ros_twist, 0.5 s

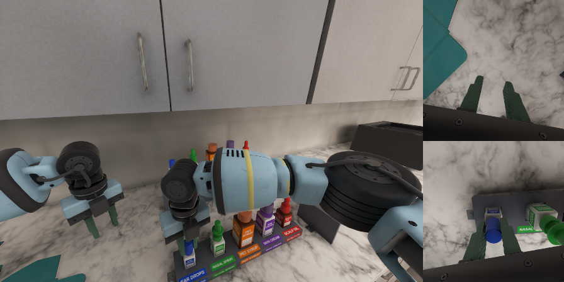R 454 62 84, 0 0 -100, 51 -86 0, 23. L 482 292 118, 1 0 -100, 78 -62 1, 34. Base. Camera 198 0 473, 94 0 -34, 0 -100 0

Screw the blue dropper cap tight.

right_twist: {linear: {x: -0.002, y: -0.005, z: -0.003}, angular: {x: 0.00, y: -0.02, z: -2.01}}
right_gripper: {position: 0.018}
left_twist: {linear: {x: 0.000, y: 0.000, z: 0.000}, angular: {x: 0.00, y: 0.00, z: 0.00}}
left_gripper: {position: 0.034}
cmd_vel: {linear: {x: 0.000, y: 0.000}, angular: {z: 0.000}}
